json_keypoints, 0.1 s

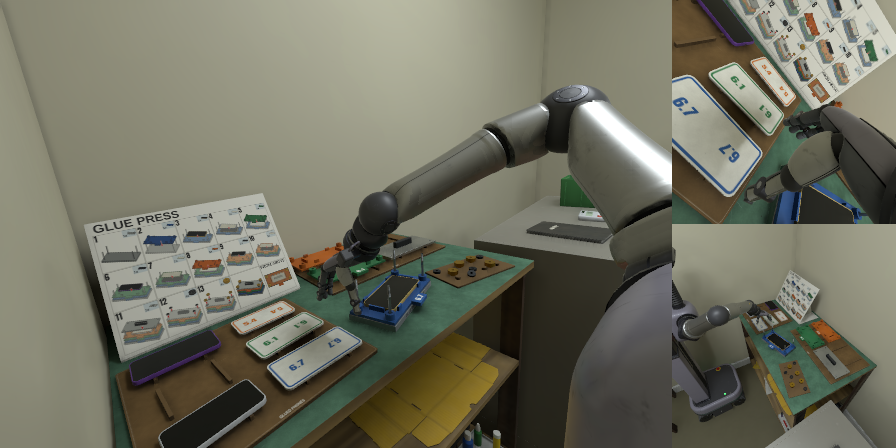R 511 -104 87, -1 7 -100, 100 9 -1, 81, tips 13 -9 103, 18 88 105, 3 89 105, -11 88 103. Base. Camera 90 207 366, 77 -59 -24, -63 -77 -10
{"arm": {"points": [512.2, -111.8, 206.3, 460.8, -108.5, 86.9, 560.9, -99.3, 86.3], "thumb": [12.9, -9.0, 103.4], "index": [17.7, 88.0, 104.6], "middle": [3.1, 88.6, 105.5], "ring": [-10.8, 88.1, 102.5]}, "base": [0.0, 0.0, 0.000]}

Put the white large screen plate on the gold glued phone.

{"arm": {"points": [504.0, -61.5, 182.6, 453.5, -53.1, 63.0, 553.6, -49.5, 63.0], "thumb": [13.0, -9.7, 103.5], "index": [17.6, 87.9, 104.8], "middle": [3.5, 88.7, 105.5], "ring": [-10.7, 87.4, 102.7]}}
